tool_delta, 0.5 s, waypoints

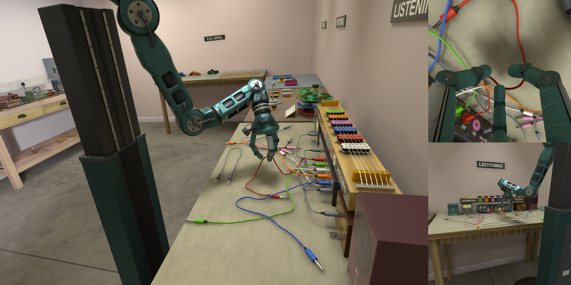R 156 409 825, 5 100 -5, -13 6 99, 29, tips 0 -22 152, 19 11 153, -20 11 152. Base. Camera 505, -4 38 92, 100 10 0

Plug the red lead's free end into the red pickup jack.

R499499501500500500499t500500500i500500500m500500500 B516498364
